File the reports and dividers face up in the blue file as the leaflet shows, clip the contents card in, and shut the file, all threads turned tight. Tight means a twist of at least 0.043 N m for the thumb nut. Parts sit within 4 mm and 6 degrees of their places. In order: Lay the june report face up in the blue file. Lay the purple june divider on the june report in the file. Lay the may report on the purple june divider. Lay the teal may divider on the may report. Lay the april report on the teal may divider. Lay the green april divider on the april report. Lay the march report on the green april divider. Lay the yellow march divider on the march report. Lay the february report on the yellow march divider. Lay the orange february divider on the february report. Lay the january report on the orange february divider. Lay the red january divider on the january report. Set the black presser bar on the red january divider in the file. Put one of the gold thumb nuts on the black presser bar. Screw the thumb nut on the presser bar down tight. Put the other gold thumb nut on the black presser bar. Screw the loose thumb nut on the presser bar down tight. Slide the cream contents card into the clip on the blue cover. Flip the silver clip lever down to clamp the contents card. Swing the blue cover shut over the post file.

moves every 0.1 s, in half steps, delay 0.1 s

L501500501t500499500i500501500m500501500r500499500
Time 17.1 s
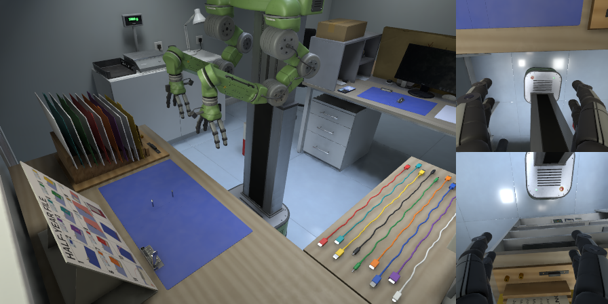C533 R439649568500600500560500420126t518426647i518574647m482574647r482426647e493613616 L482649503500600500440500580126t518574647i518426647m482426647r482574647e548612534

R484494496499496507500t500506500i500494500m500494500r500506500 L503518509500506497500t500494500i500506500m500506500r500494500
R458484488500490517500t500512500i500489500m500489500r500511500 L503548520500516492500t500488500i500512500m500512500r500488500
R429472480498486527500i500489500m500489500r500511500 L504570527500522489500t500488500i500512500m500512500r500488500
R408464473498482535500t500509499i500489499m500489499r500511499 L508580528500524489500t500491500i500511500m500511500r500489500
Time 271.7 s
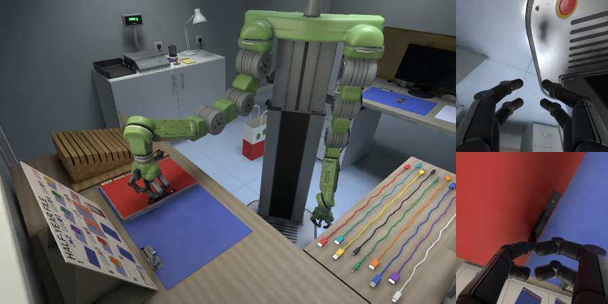C533 R433667433499600500587500451000t500502646i518511608m482511608r482489608e482623489 L630795521519594530413502549029t518523646i518478647m482478647r482522647e625665532

R501516501500626500500
R501516501500626500500t500492503
R501516501500624497500
R499516501500624497500t500492503
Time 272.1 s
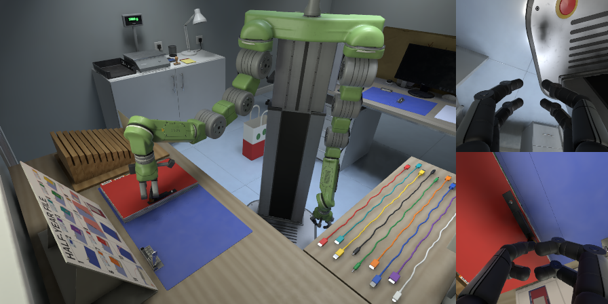C533 R433667432499600500515500401000t500500647i518511608m482511608r482489608e482626488 L630795521519594530413502549029t518523646i518478647m482478647r482522647e625665532

R500516503501624499500
R500516503501624499500
R501516504500616497500
R501516504500576497500t501493504
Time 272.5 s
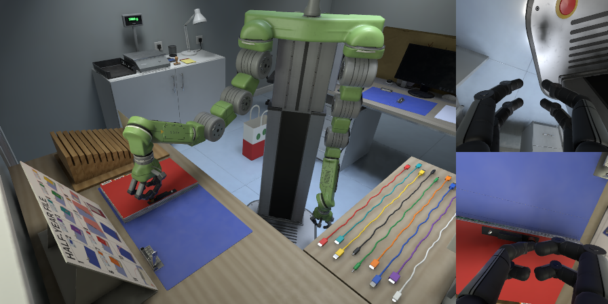C533 R433667432499600500433499426000t500500646i518511608m482511608r482489608e481629487 L630795521519594530413502549029t518523646i518478647m482478647r482522647e625665532

R501514504501530499500
hold
hold
R503504506
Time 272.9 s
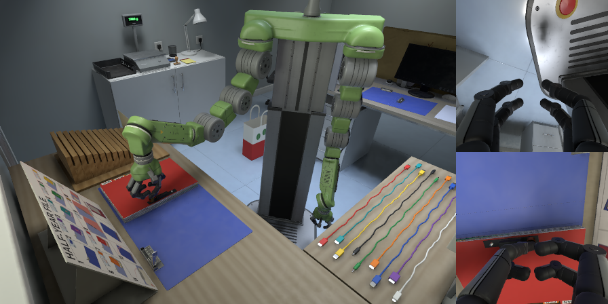C533 R433667432499600500418499442000t500500647i518511608m482511608r482489608e481629487 L630795521519594530413502549029t518523646i518478647m482478647r482522647e625665532

R503496506501494499500e503490503 Le501500501
R503494503500452500500e503484503
R504496504500406500500
R504496504500384500500t500494502
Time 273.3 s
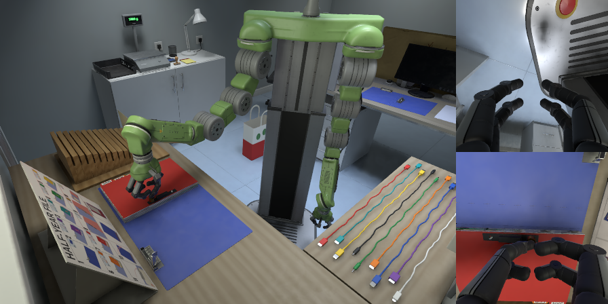C533 R433666432500600500435500424000t501497649i518511608m482511608r482489608e481628487 L630795520519594530413502549029t518523646i518478647m482478647r482522647e625665532

R504498504500380500500
R503500503500380500500t500495501
R501502501501380499500
R501500501501380499500t499498500
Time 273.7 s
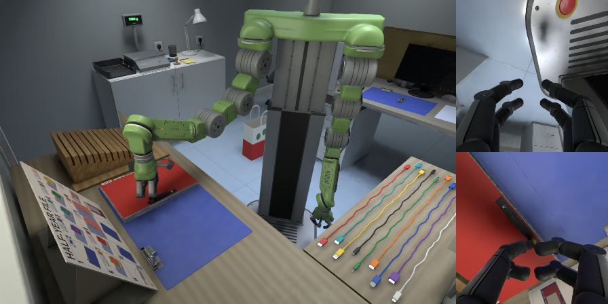C533 R433666432500600500517500402000t501496649i518511608m482511608r482489608e482625488 L630795521519594530413502549029t518523646i518478647m482478647r482522647e625665531

R500500503500378500500t499499500e504478504 Le500500500
R500500503500378500500t499501499
R501500501500380500500
R501500501500380500500t499501499
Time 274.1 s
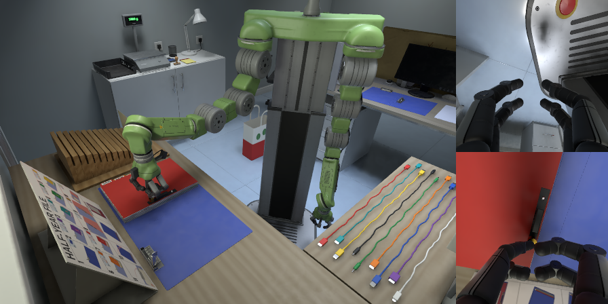C533 R433666433500600500588500452000t500497648i518511608m482511608r482489608e482620489 L630795520519594530413502549029t518523646i518478647m482478647r482522647e625665531

R501498501500378500500t500502499
R501498501500378500500t500502499
R501498501499378501500t500502499
R503498500499378501500
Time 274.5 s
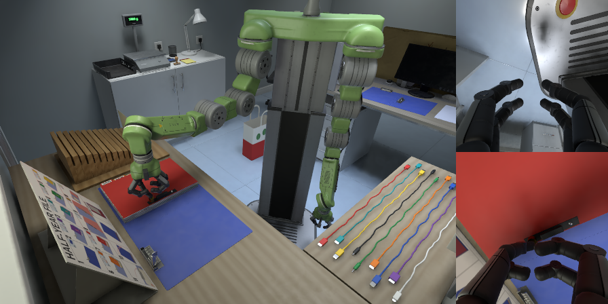C533 R433666432500600501592500539000t500499647i518511608m482511608r482489608e483617489 L630795520519594530413502549029t518523646i518478647m482478647r482522647e625665531

R501498501500380500500t500501500
R501498501500380500500
R501498501500378500500e501490501
R503498503500378500500
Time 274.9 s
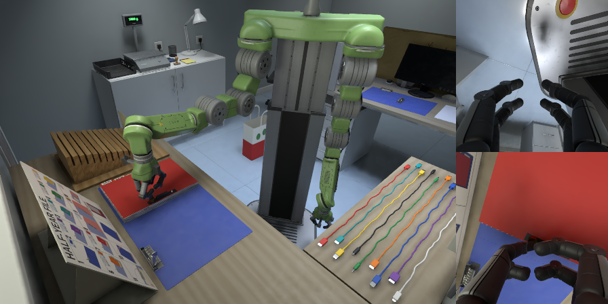C533 R433666432500600500527500596000t500500647i518511608m482511608r482489608e483613490 L630795521519594530413502549029t518523646i518478647m482478647r482522647e625665531

R501498501500380500500
R501500501500380500500
R501502501500386500500
R503510503500428500500
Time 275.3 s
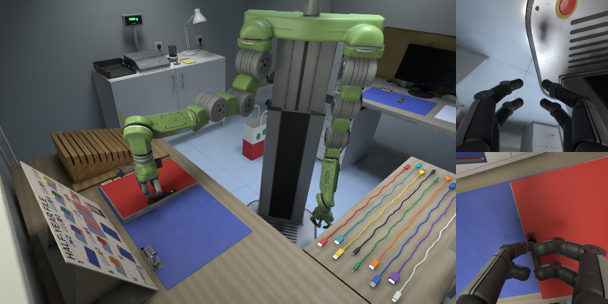C533 R433666432500600501442500582000t500500647i518511608m482511608r482489608e483609490 L630795520519594530413502549029t518523646i518478647m482478647r482522647e625665531

R501514501500482500500
R503514503500546500500
R501514504500596500500
R500514503500618500500t500497502
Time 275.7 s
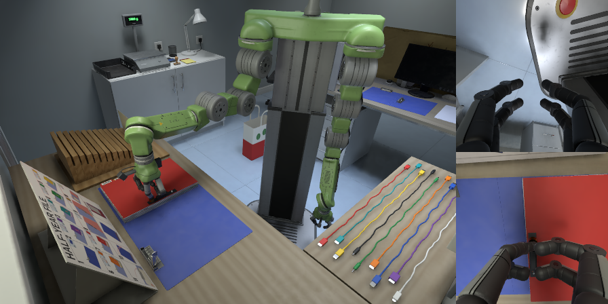C533 R433667432499600500444500583000t500503645i518511608m482511608r482489608e483609490 L630795521519594530413502549029t518523646i518478647m482478647r482522647e625665531

R501512504501624499500
R503512506501626499500t500495503
R503512506500626497500t500494503
R504514504500624500500
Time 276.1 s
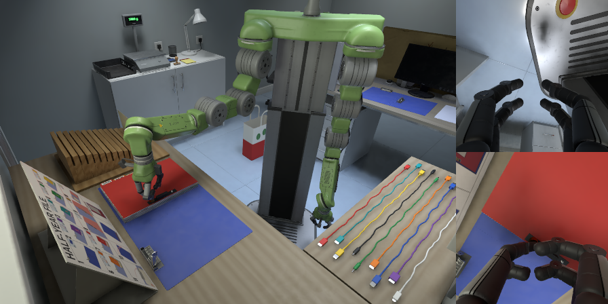C533 R433667432500600500529500596000t500503645i518511608m482511608r482489608e483614490 L630795520519594530413502549029t518523646i518478647m482478647r482522647e625665531

R504514504501624499500t501493503
R506514503501624499500t501493504
R504514501501624499500t501492504
R504514501501624499500
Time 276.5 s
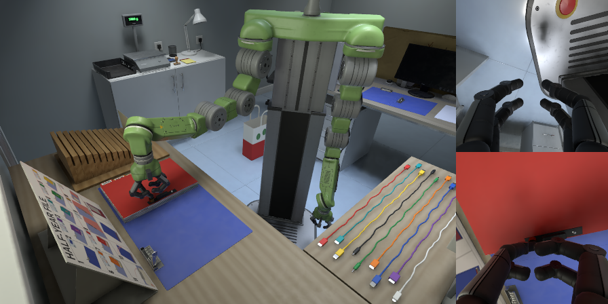C533 R433667432499600500593501537000t500502645i518511608m482511608r482489608e483619489 L630795521519594530413502549029t518523646i518478647m482478647r482522647e625665531

R504514501501624499500t500492504
R504514501501626499500t500491504
R503514500500626500500
R501514501500624500500
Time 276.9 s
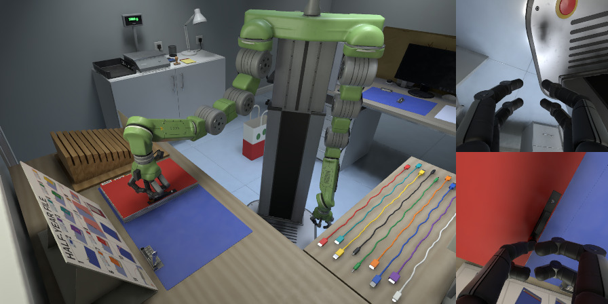C533 R433667432499600500587501450000t501501646i518511608m482511608r482489608e482623489 L630795521519594530413502549029t518523646i518478647m482478647r482522647e625665531

R501516501500624497500
R501516501500624497500t499492504
R500516503501624499500
R500516503501624499500
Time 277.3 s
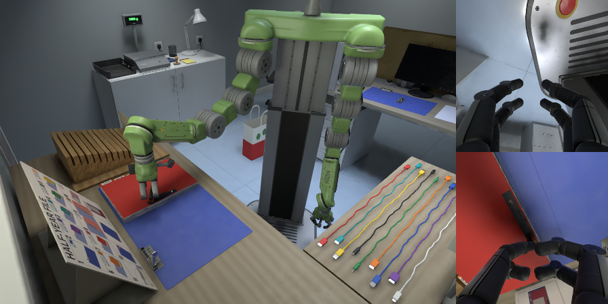C533 R433667432499600500516500401000t500500647i518511608m482511608r482489608e482626488 L630795521519594530413502549029t518523646i518478647m482478647r482522647e625665531

R500516503501626499500
R500516503501626499500
R500516503501616499500t501492504
R501516504500574500500
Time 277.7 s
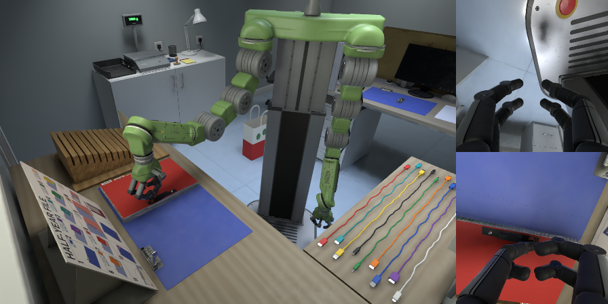C533 R433667432499600500433500426000t499500647i518511608m482511608r482489608e481628487 L630795521519594530413502549029t518523646i518478647m482478647r482522647e625665531

hold
R503516506500508497500t502492503
hold
R501516504501502499500
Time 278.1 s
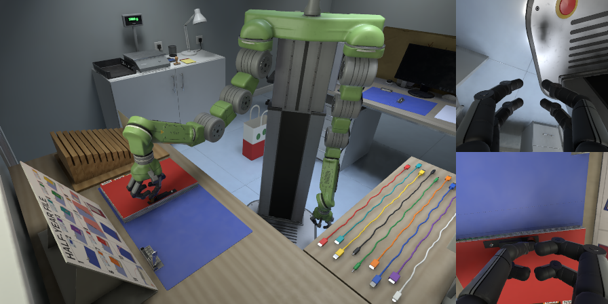C533 R433667432499600499418499443000t499500647i518511608m482511608r482489608e481629487 L630795521519594530413502549029t518523646i518478647m482478647r482522647e625665531

hold
R503514506
R503504506
R501494504501494499500e503488503 Le501500501
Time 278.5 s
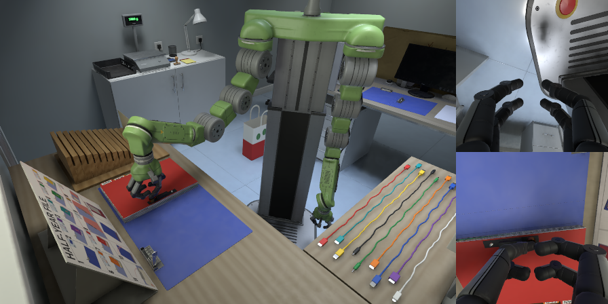C533 R433667432499600500418499443000t500500647i518511608m482511608r482489608e481629487 L630795521519594530413502549029t518523646i518478647m482478647r482522647e625665531

R503494503501452499500e503480503 Le503500503
R506496503500406500500
R507498504499384499500t500496502
R506498503500380500500t500497501
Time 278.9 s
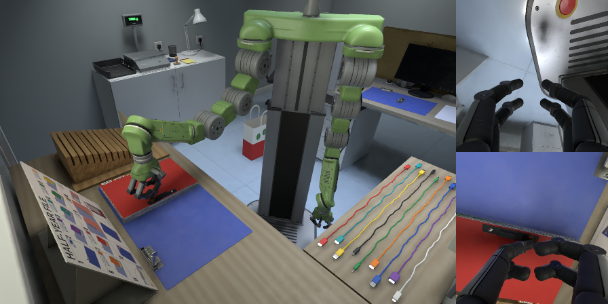C533 R433666432500600500452500412000t501497648i518511608m482511608r482489608e481627488 L630795521519594530413502549029t518523646i518478647m482478647r482522647e625665532

R503500503500378500500t500497501
R501500504501378499500t500498501
R500500503501380499500
R501500501500380500500t499499501
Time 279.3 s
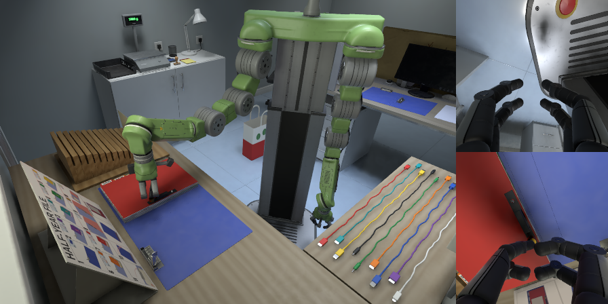C533 R433666432500600500539500408000t501497648i518511608m482511608r482489608e482624488 L630795521519594530413502549029t518523646i518478647m482478647r482522647e625665532

R501500501499378501500t499499500
R501498501500378500500t499499500e504476504 Le501500501
R501498501500380500500
R501498501500380500500t500500499
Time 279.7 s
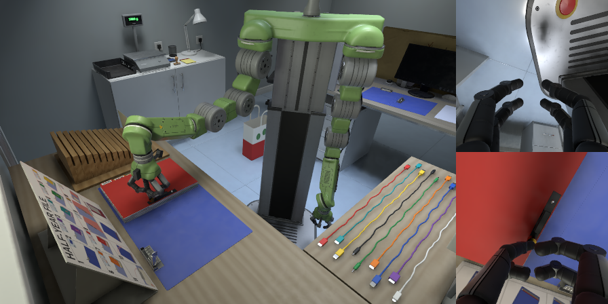C533 R433666432500600500596500473000t500498648i518511608m482511608r482489608e482620489 L630795520519594530413502549029t518523646i518478647m482478647r482522647e625665532

R501498501499378501500t500501499
R501498501499378501500t500501499
R503498503500380500500t500502499
R503498503500380500500
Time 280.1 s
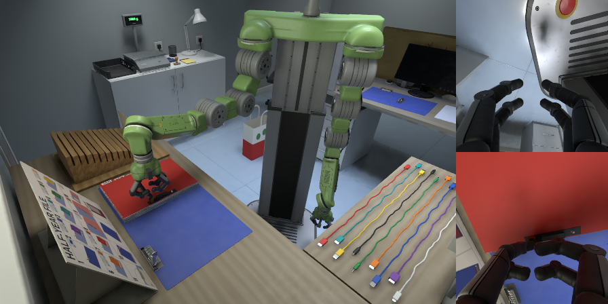C533 R433666432500600500581500558000t500499647i518511608m482511608r482489608e483615490 L630795521519594530413502549029t518523646i518478647m482478647r482522647e625665532

R501498501500378500500t500501500
R501498501500378500500e500494500
R501496501499378501500
R501498501499380501500e500502500
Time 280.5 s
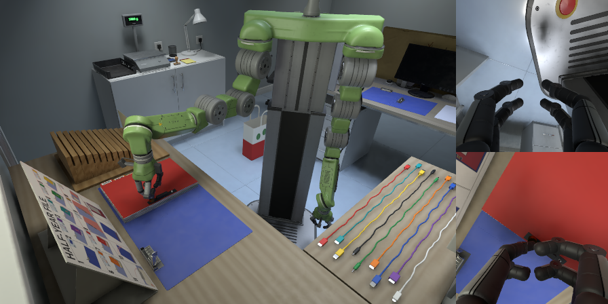C533 R433666432500600500505500600000t500500647i518511608m482511608r482489608e483612490 L630795520519594530413502549029t518523646i518478647m482478647r482522647e625665532

R501500501500380500500
R501504501500386500500
R501510501500428500500
R503516503500482500500
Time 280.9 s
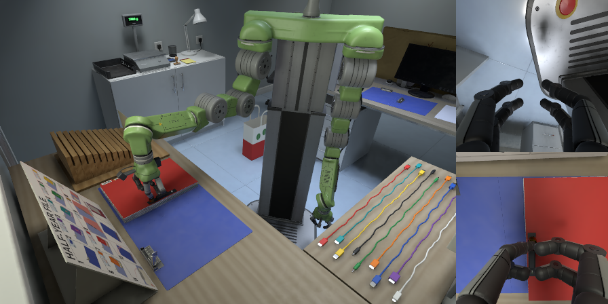C533 R433667432500600500429500571000t500500647i518511608m482511608r482489608e483610490 L630795520519594530413502549029t518523646i518478647m482478647r482522647e625666532

R503516503500546500500
R503516503500596500500
R501514504501620499500t500497502
R501514504501624499500t500496502
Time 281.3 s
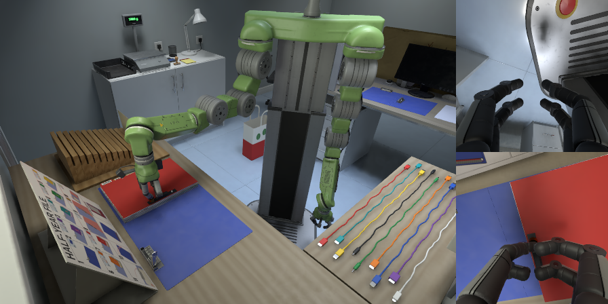C533 R433667432499600499463500593000t500503645i518511608m482511608r482489608e483613490 L630795520519594530413502549029t518523646i518478647m482478647r482522647e625666532

R503514506501624499500t500495503
R503514506501624499500t500494503
R504514504500624497500t500494503
R504514504501624499500t501493504
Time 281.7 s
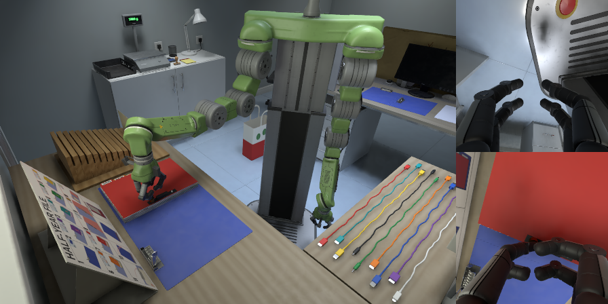C533 R433667432499600500549500587000t500503645i518511608m482511608r482489608e483617489 L630795520519594530413502549029t518523646i518478647m482478647r482522647e625666532

R506514503501626499500
R504514501501626499500t501492504
R504514501501624499500
R504516501501624499500t500491504
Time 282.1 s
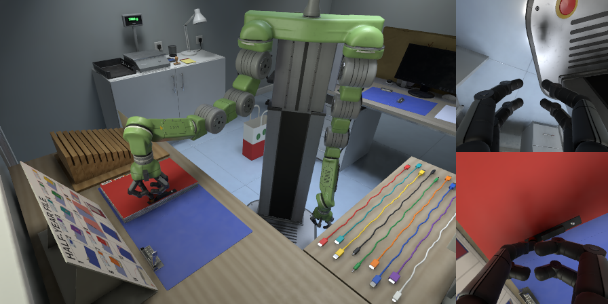C533 R433667432500600500599500515000t501502646i518511608m482511608r482489608e482621489 L630795521519594530413502549029t518523646i518478647m482478647r482522647e625666532

R504516501500624500500
R503516500501624499500
R503516500500624497500t500491504
R501516501500624497500
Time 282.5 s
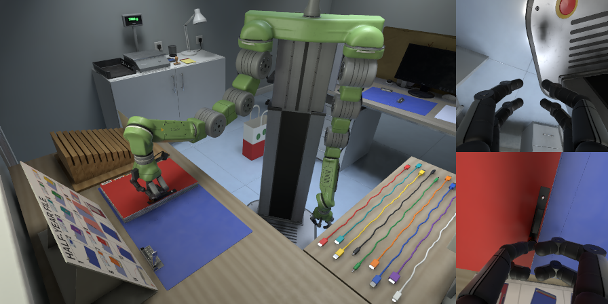C533 R433667432499600500574500432000t501501646i518511608m482511608r482489608e482625488 L630795521519594530413502549029t518523646i518478647m482478647r482522647e625666532

R501516501501624499500
R501516501501626499500t500492504
R500516503501626499500
R500516503501624499500t500492504
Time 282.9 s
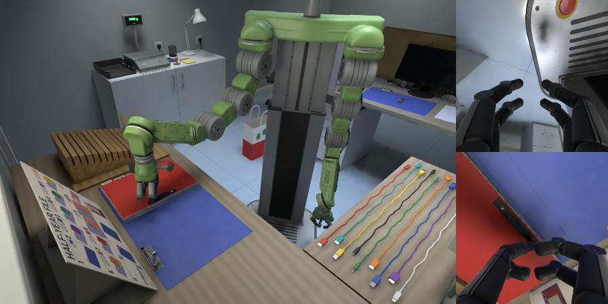C533 R433667432499600500493500400000t500500647i518511608m482511608r482489608e481628487 L630795521519594530413502549029t518523646i518478647m482478647r482522647e625666532

R500516503501624499500
R501518504500616497500
R501518504500576497500
R501518504501530499500
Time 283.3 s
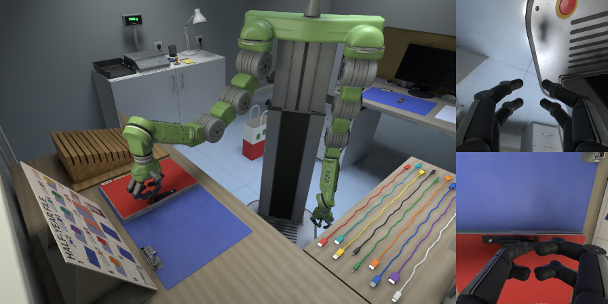C533 R433667432500600499422499438000t499500647i518511608m482511608r482489608e480630487 L630795521519594530413502549029t518523646i518478647m482478647r482522647e625666532

hold
Rt501492504
R503516506
R501506504t502492503e504498504
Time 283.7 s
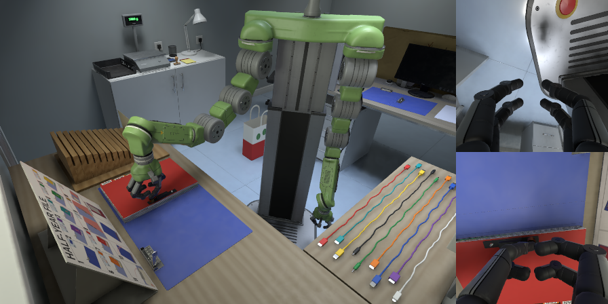C533 R433667432499600500418499442000t499500647i518511608m482511608r482489608e480630487 L630795521519594530413502549029t518523646i518478647m482478647r482522647e625666532

R501496504501494499500e503486506 Le500496492
R501494504500454500500e503484506 Le501498499
R504496504500412500500
R506496506500390500500
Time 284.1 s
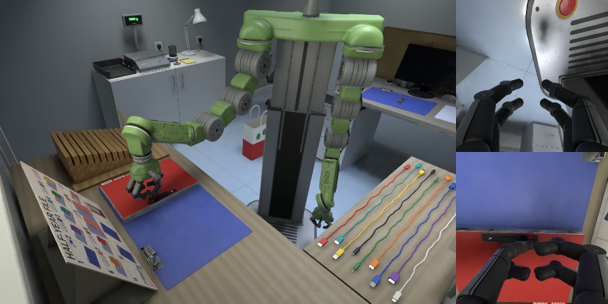C533 R432666432500600500434500425000t501497648i518511608m482511608r482489608e481628487 L629795520519594530413502549029t518523646i518478647m482478647r482522647e625665531

R506498503500384500500t500496502
R503500503501384499500t499497501
R501500501501384499500
R501500501500384500500t499500500
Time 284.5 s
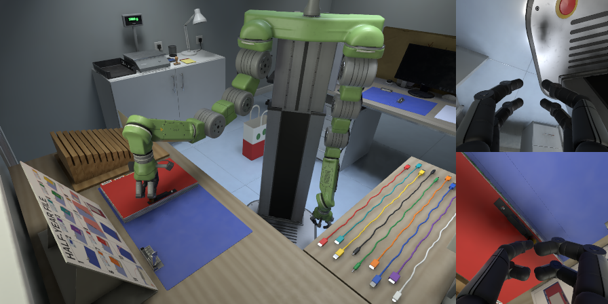C533 R433666432500600500513500401000t501496649i518511608m482511608r482489608e481625488 L630795521519594530413502549029t518523646i518478647m482478647r482522647e625665532

R501500501500384500500t499501500
R500500503500384500500t499502499
R501500501500384500500t499502499
R501500501500384500500
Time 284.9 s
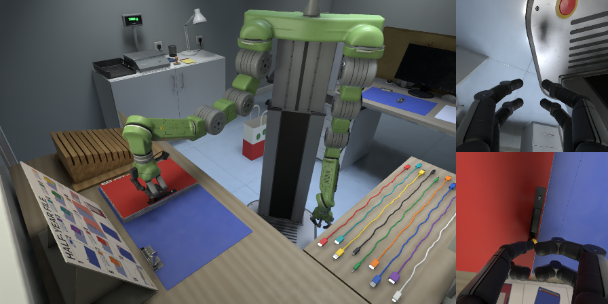C533 R433666433500600500583500445000t500498648i518511608m482511608r482489608e482622489 L630795521519594530413502549029t518523646i518478647m482478647r482522647e625665532

R501498501500384500500t500501499e504476504 Le501500501
R501498501500384500500t500502499
R501496501500384500500
R503496500500384500500
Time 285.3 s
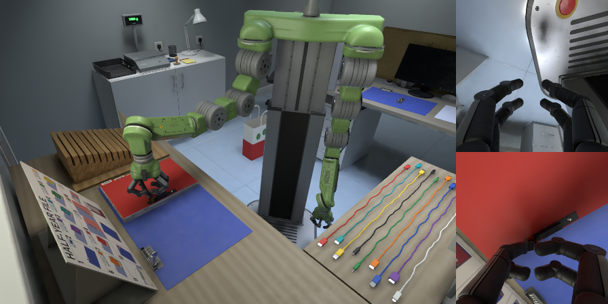C533 R433666432500600501596500527000t500499647i518511608m482511608r482489608e483618489 L630795520519594530413502549029t518523646i518478647m482478647r482522647e625665532

R503498500499384499500
R501500501499384499500
R500498503499384501500
R501498501499384501500
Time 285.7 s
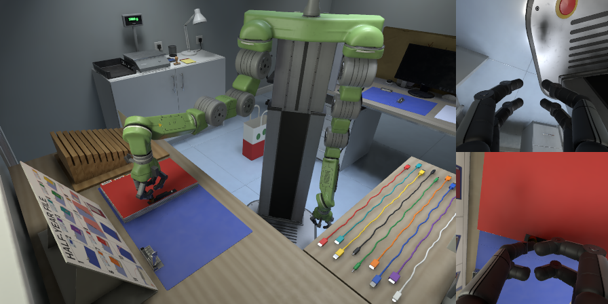C533 R433666432501600500542499591000t500500647i518511608m482511608r482489608e483613490 L630795520519594530413502549029t518523646i518478647m482478647r482522647e625665532

R503502503500392500500
R503510503500432500500
R501516501500484500500
R503514503500546500500
